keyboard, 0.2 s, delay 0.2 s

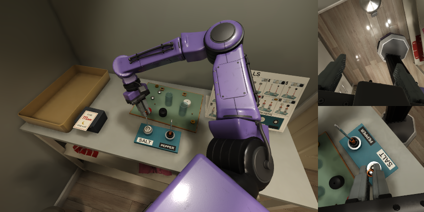R -61 492 384, 32 90 -30, -68 0 -73, 12. L -531 226 -147, 0 100 0, 73 0 69, 94. Base. Head -43 50. Camera 684, 0 76 65, 100 0 0

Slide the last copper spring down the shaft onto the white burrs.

R> f4 x4
